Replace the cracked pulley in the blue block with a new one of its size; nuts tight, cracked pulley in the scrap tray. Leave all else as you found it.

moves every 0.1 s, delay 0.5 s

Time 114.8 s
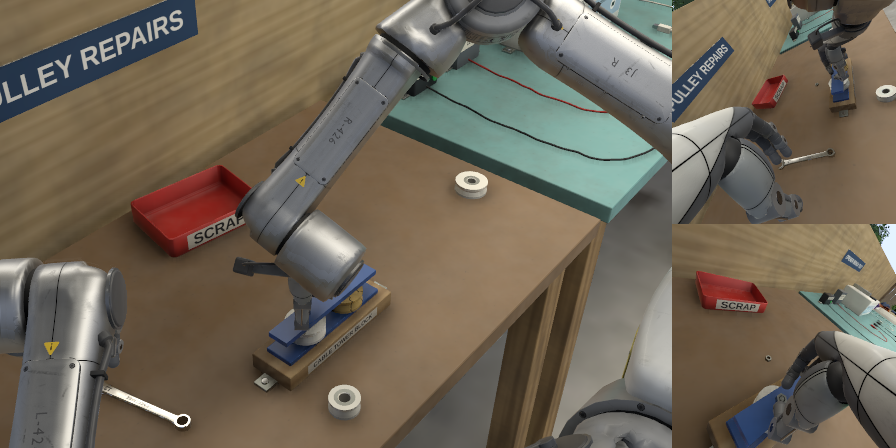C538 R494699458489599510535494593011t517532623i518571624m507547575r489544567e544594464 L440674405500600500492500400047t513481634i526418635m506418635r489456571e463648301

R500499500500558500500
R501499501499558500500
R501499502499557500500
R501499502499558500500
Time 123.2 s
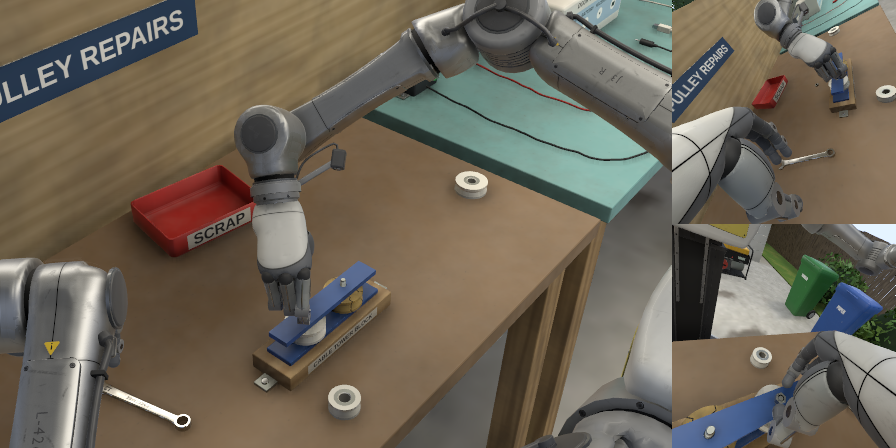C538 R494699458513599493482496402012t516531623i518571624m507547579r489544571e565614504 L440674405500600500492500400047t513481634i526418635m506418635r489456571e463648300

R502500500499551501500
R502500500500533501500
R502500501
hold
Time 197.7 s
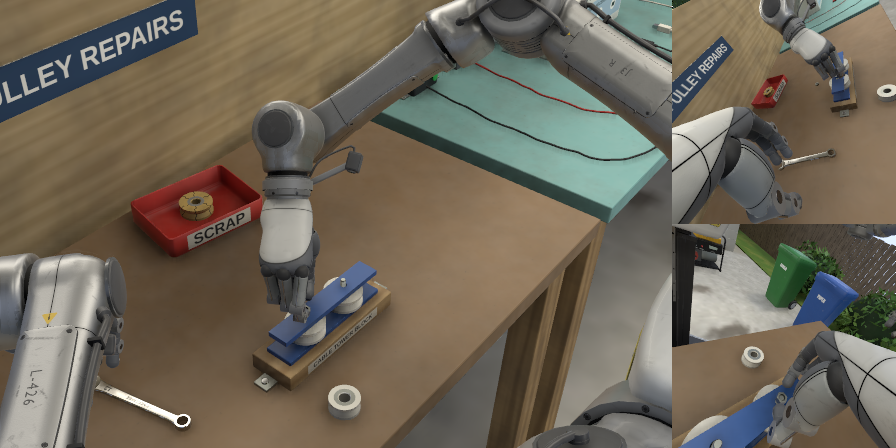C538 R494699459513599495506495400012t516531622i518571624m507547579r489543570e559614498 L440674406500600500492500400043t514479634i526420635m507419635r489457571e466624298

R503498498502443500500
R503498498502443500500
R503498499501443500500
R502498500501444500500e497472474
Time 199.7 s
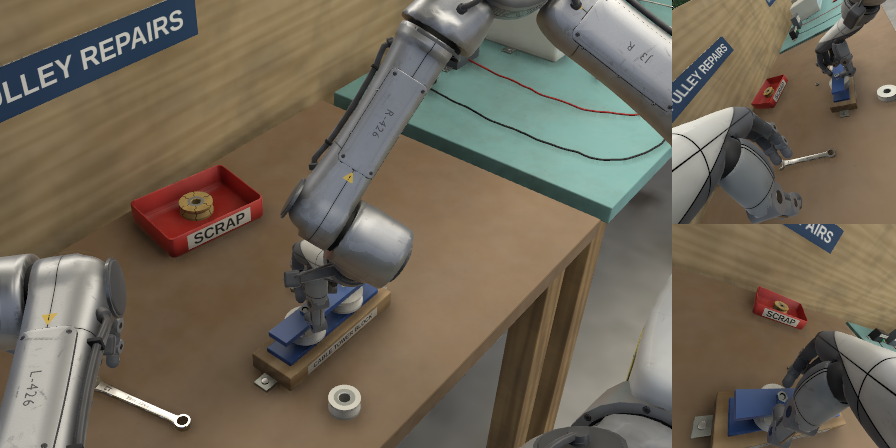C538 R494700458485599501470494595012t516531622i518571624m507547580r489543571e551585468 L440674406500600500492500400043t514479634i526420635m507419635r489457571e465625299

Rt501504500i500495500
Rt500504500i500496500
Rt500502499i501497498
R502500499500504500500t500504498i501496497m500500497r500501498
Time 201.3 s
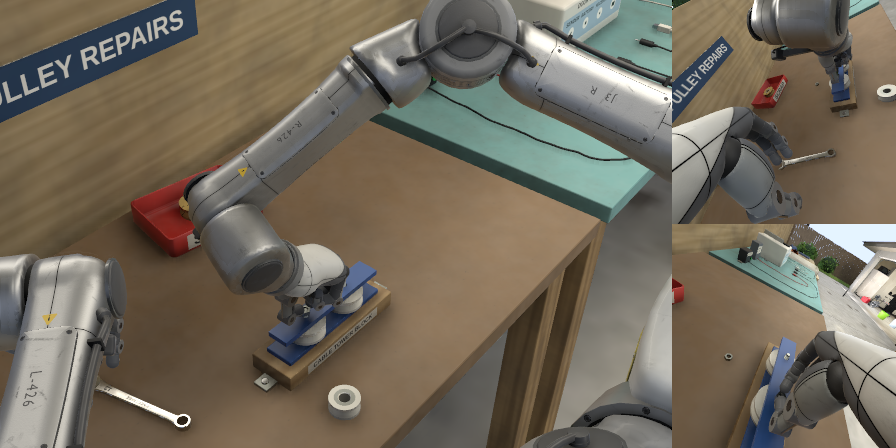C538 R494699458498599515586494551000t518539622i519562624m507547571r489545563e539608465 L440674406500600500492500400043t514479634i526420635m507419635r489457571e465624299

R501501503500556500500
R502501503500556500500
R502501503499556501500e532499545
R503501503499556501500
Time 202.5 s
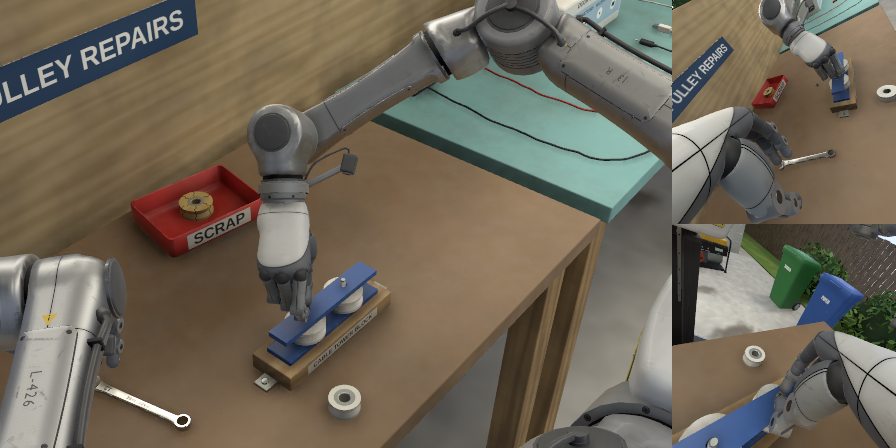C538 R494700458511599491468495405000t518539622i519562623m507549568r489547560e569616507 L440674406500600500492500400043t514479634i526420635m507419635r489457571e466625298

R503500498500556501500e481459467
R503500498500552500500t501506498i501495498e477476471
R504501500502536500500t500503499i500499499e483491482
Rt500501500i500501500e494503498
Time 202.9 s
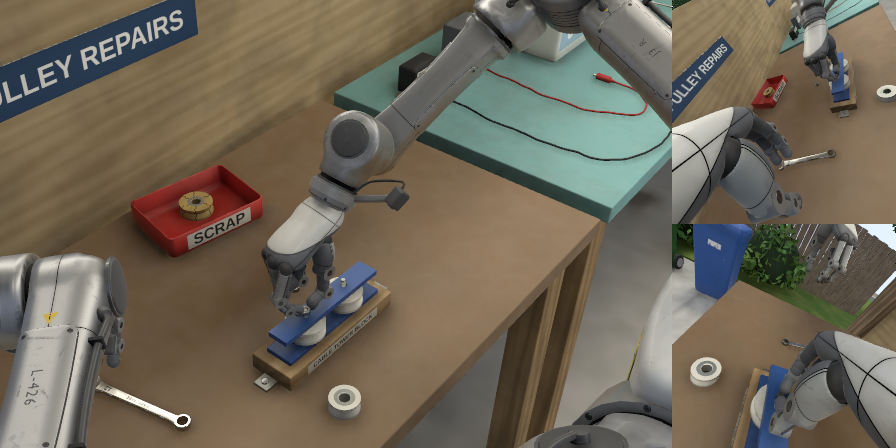C538 R494700458501599485409495459001t518539622i519562623m507549568r489547560e580602509 L440674406500600500492500400043t514479634i526420635m507419635r489457571e466625298

R502500501501484500500t500499500i500501500
R501498501500459500500t500498500i500501500
R501498503500447500500i500502500
R501497503500444500500t499496500i499503500
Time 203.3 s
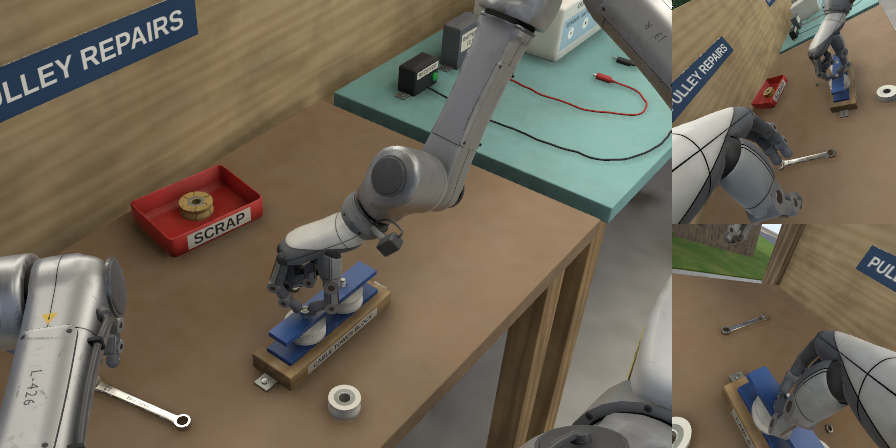C538 R494700458491599487404495526001t518538622i519562623m507549568r489547560e573591499 L440674405500600500492500400043t514479634i526420635m507419635r489457571e466624299

R501497501500443500500t499493500i499507500m500499505r500498504e495531511
R501497500500443500500t499495500i499507500m500499506r500499505
R501499502500443500500m499500506r500499506
R501499501499444500500m499500506r500499506
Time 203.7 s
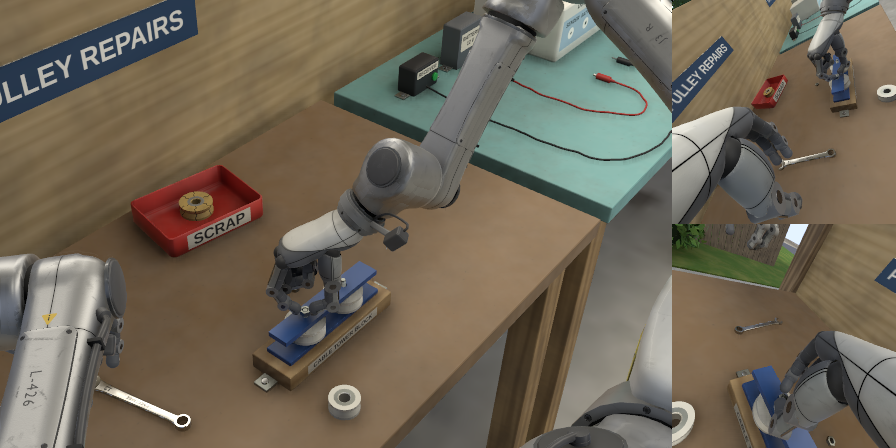C538 R494700458498599486402495482003t517537622i519563623m507549568r489547560e579597507 L440674406500600500492500400043t514479634i526420635m507419635r489457571e465624299

R501500500499444499500m500499505r500499505
R501499499500443499500m500499504r500499504e449523462
R501499498500444499500m500500502
R501499498501444499500m500500502
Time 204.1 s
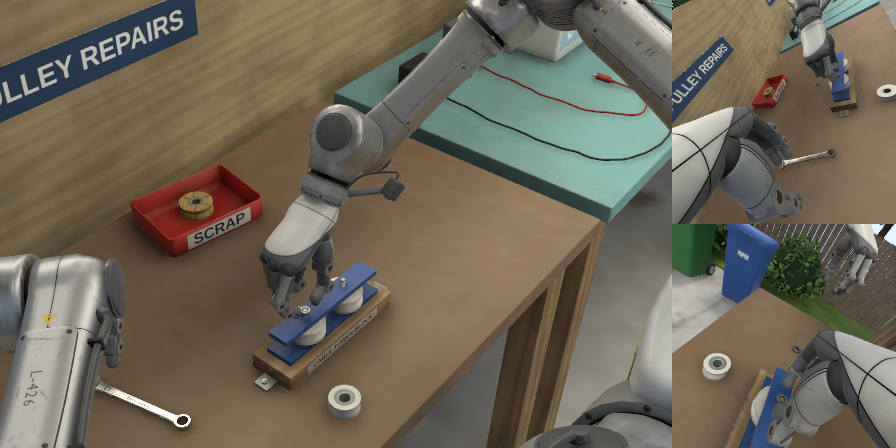C538 R494699458508599489447495416012t517531622i518571623m507548574r489545565e573608508 L440674406500600500492500400043t514479634i526420635m507419635r489457571e466624298

R502499499501444500500
R502499499501443500500e465507450
R502499499501443499500
R502498498502444499500
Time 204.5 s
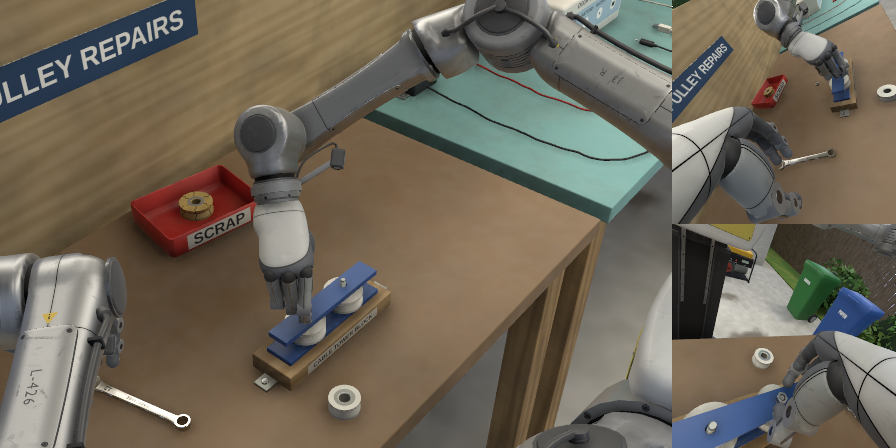C538 R494699458514599497525494403012t516531622i518571623m507547579r489544571e555617495 L440674406500600500492500400043t514479634i526420635m507419635r489457571e466624298

R503499499502444500500
R503499499501443500500
R503498500501443500500e497470474
R503498501502444500500
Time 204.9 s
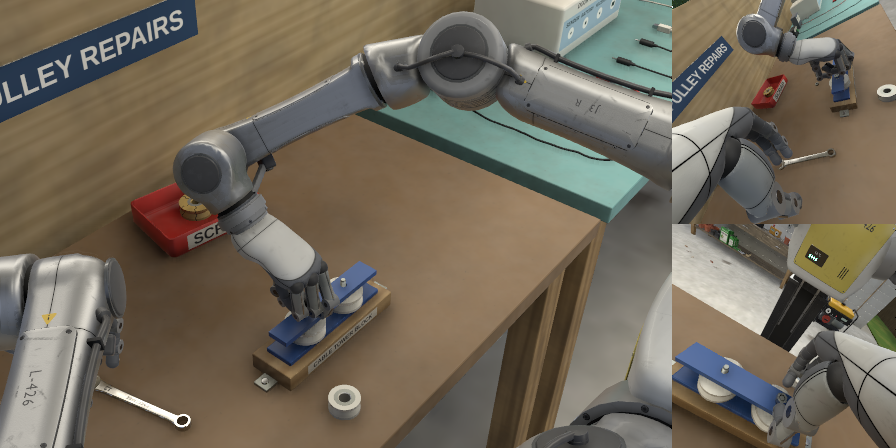C538 R494699458511599508588495452012t516531622i518572623m507547580r489544571e541619477 L440674406500600500491500400043t514479634i526420635m507419635r489457571e466624299

R503499501502444500500
R503500501501444500500e510473499
R503500501500444500500
R502500501500444500500
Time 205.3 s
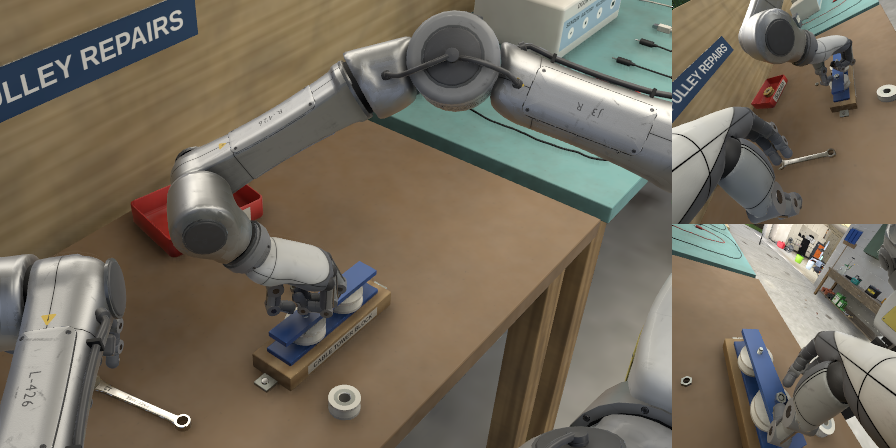C538 R494699458501599513595495531012t516531622i518572623m507547580r489544571e539609465 L440674406500600500492500400043t514479634i526420635m507419635r489457571e466624299

R502500501501444500500
R503500500501448500500
R503499499500467500500
R502499500500487500500
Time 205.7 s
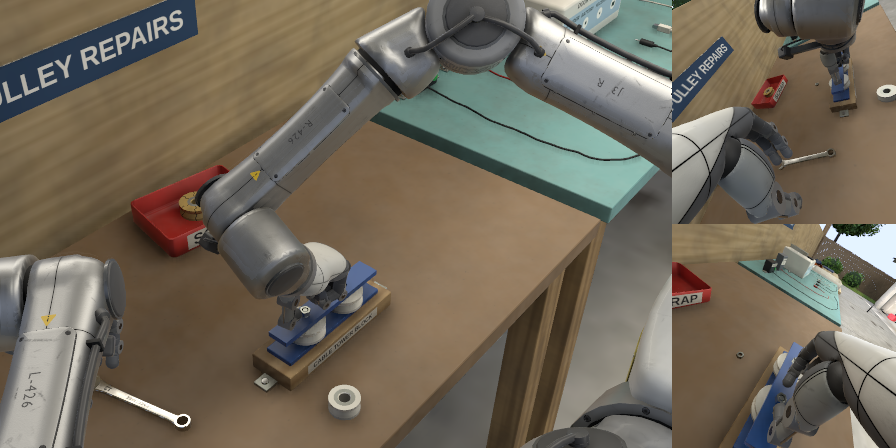C538 R494700458490599510543495590012t516531622i518572623m507547580r489544571e543596464 L440674406500600500492500400043t514479634i526420635m507419635r489457571e465624299

hold
hold
hold
hold
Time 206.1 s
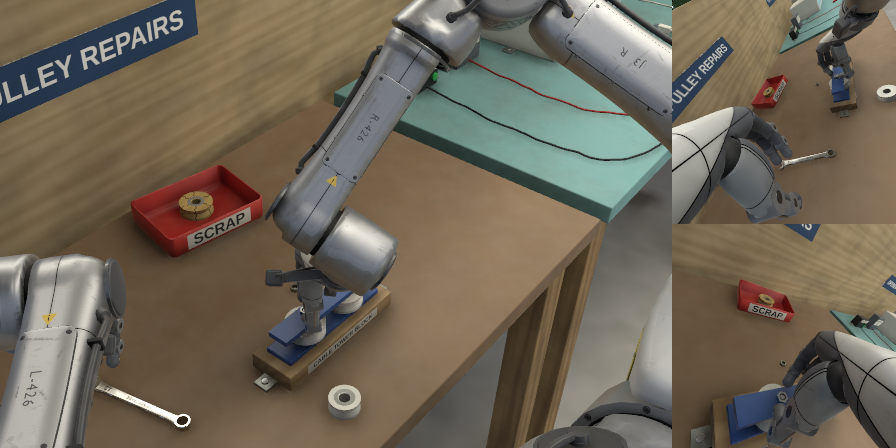C538 R495700458486599502475495597012t516531622i518572623m507547580r489544571e550587469 L440674406500600500492500400043t514479634i526420635m507419635r489457571e465624299

Rt500503500i500497500
Rt501504500i501495500
hold
Rt501504500i501495500
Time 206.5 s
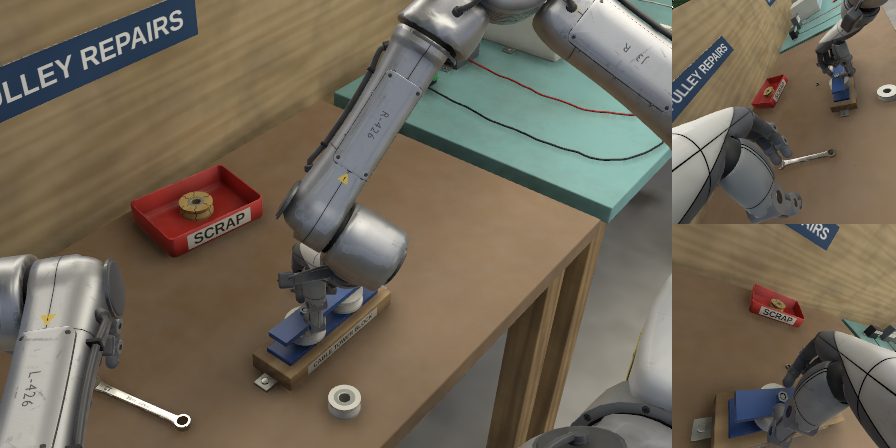C538 R494700458486599502473494596012t516531622i518572623m507547580r489544571e551587470 L440674406500600500492500400043t514479634i526420635m507419635r489457571e465624299

Rt500504500i500495500
Rt500504500i500495500
Rt500504500i500496500
Rt499500500i500499499
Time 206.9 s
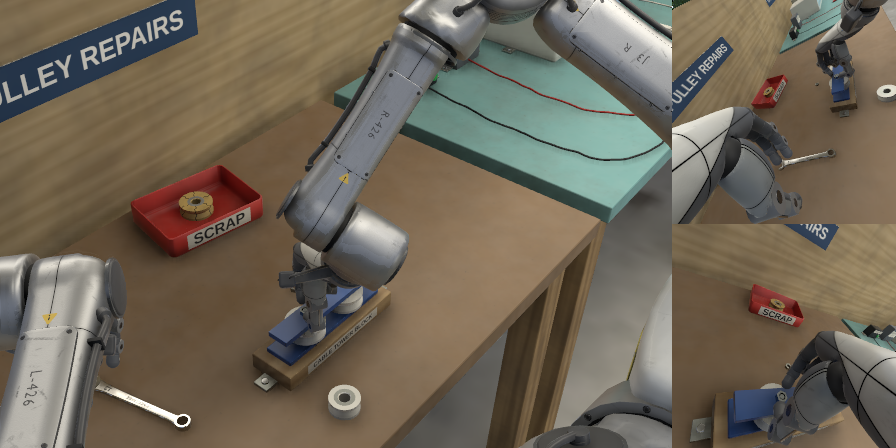C538 R494700458486599502474494596007t517534622i519567624m507547580r489544571e551587470 L440674406500600500492500400043t514479634i526420635m507419635r489457571e465624299

Rt500502499i501496498m500500498r500500498
Rt500503499m500500496r500500497
R501500500500512501500t500504499i501495498r500500497
R501500499500534501500m500500497r500500497e484516486
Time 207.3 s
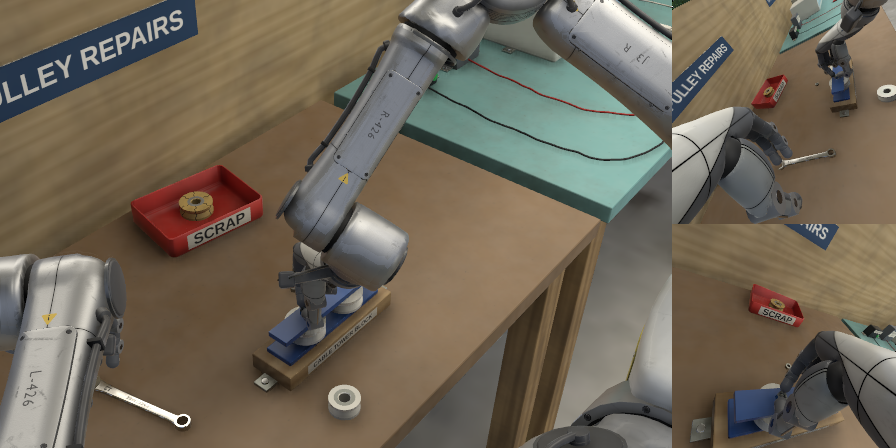C538 R494700458486599502474494596000t518539622i519563624m507547580r489544571e551587470 L440674406500600500492500400043t514479634i526420635m507419635r489457571e465624299

R500500499500549500500t500505499m500500497r500500497
R500500499500554500500t501506498i501494497m500500497r500500497
R500500500499556500500i501493497m500500497r500501497
R500501500499556500500t501506498m500500497r500501497
R500501500500555500500m500500497r500501497e486537499
R500501501500555500500m500500497r500501497
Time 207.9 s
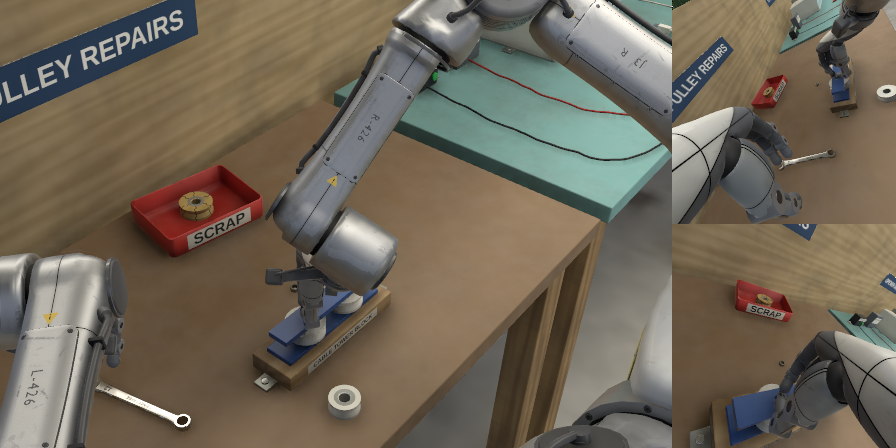C538 R494700458486599506505494600000t518539622i519562623m507547576r489544567e546592465 L440674406500600500492500400043t514479634i526420635m507419635r489457571e465624299

R500501501500555501500
R500501502500556501500m500501498r500501499
R500501502500556500500
R501501502500555500500
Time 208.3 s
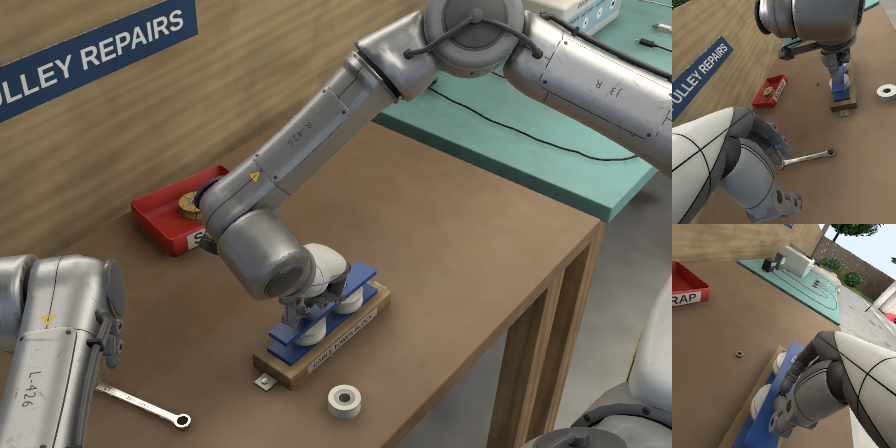C538 R494700458496599514575494565000t518539622i519562623m507547571r489545563e539606464 L440674406500600500492500400043t514479634i526420635m507419635r489457571e465624299

R501501503500555501500e514516533
R501501503500556501500
R502501503500556501500
R502501503499556501500
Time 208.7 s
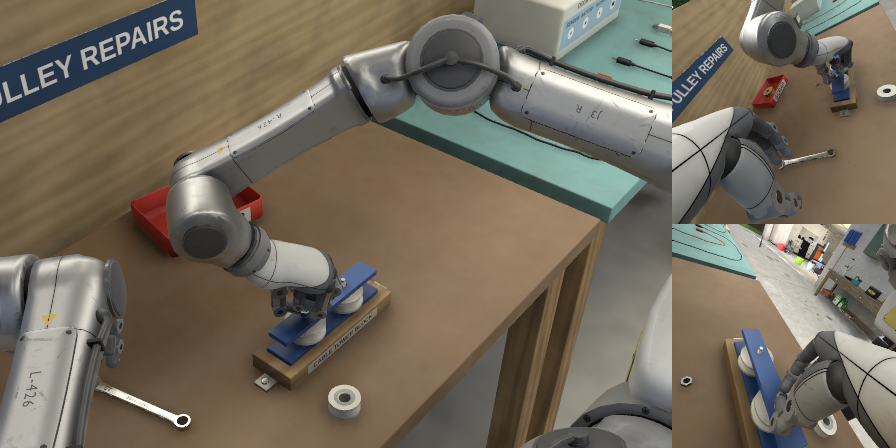C538 R494700458507599513599494491000t518539622i519562624m507548568r489546561e539619472 L440674406500600500492500400043t514479634i526420635m507419635r489457571e465624299

R503501503499556500500e540489544
R503501503499556500500
R504501502499556501500
R504501502499556501500
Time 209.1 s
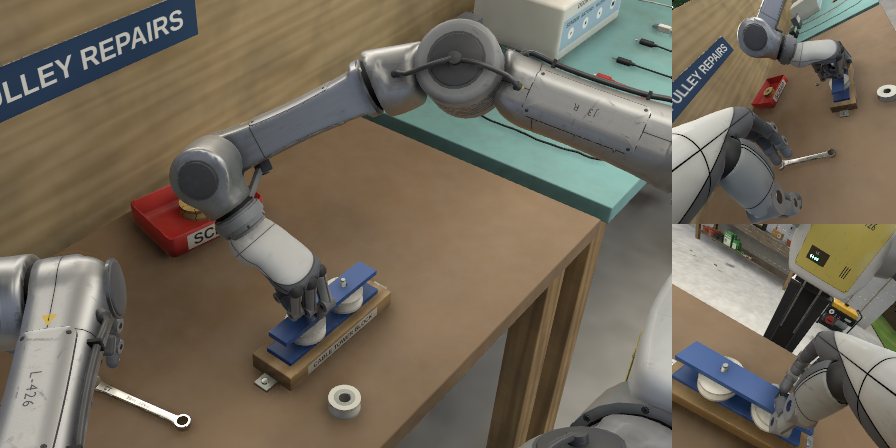C538 R494700458514599505562495422000t518539622i519562623m507548568r489546561e548622487 L440674406500600500492500400043t514479634i526420635m507419635r489457571e466624298

R504501502499556501500
R504501501499556501500
R504501500499556501500
R504500499499556500500
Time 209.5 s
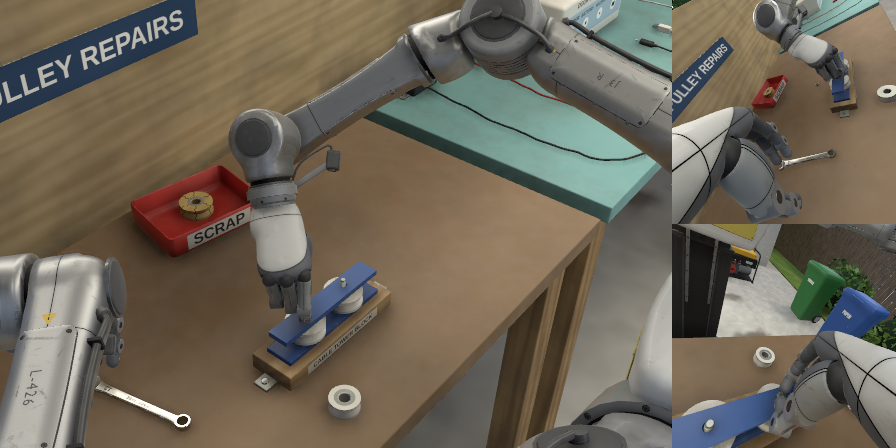C538 R494700458513599494487495401000t518539622i519562623m507548568r489546561e566615505 L440674406500600500492500400043t514479634i526420635m507419635r489457571e466624298

R504500498500555500500
R503500498500555500500e479471470
R503500499501545500500t500504499i500497499e481488479
R504501500502527500500t500501499i500501500
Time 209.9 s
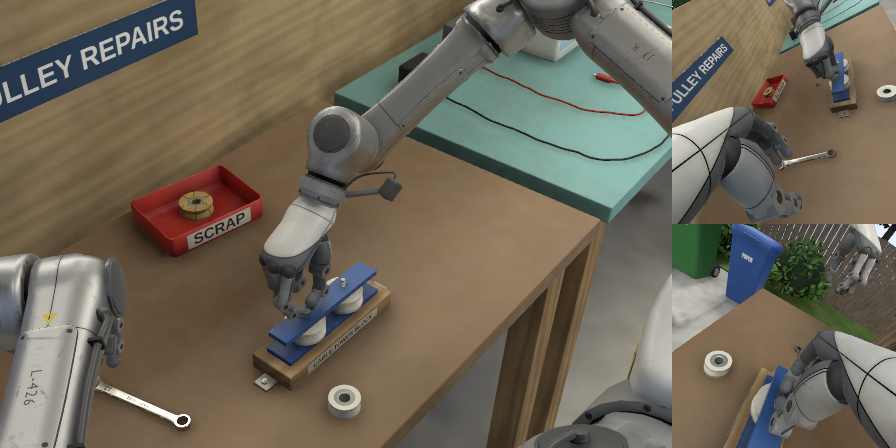C538 R494700458504599486419495442000t518539622i519562623m507548568r489546561e579604510 L440674406500600500492500400043t514479634i526420635m507419635r489457571e466624298

R503500500501499500500i500501500e502510508
R501499501500470500500t500499500i500501500e517517522
R501498503500451500500t500498500i500502500
R501498503500444501500t500498500
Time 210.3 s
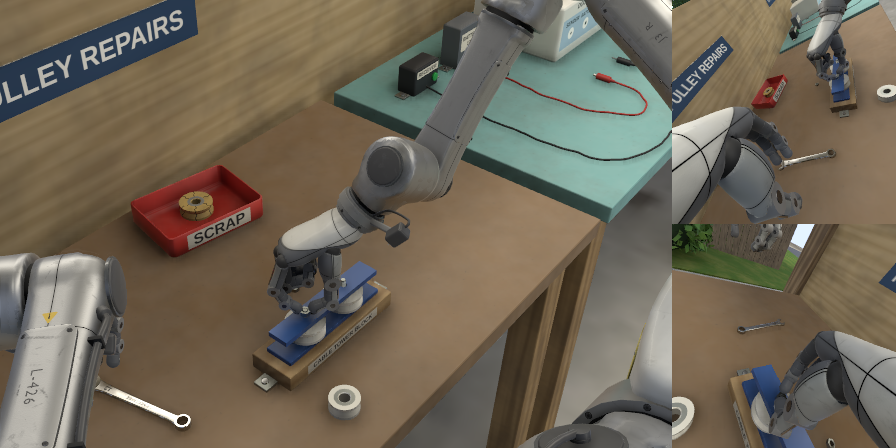C538 R494700458492599486401495516000t518538622i519561623m507548568r489546561e574592501 L440674406500600500491500400043t514479634i526420635m507419635r489457571e466625299

R501497501500443501500t499495500i499506500m500500501r500500501
R501497500500444500500t499494500i499507500m500499506r500498505e486526503
R500497500500444500500m500498508r500497507
R501499501499444499500m500499508r500498507
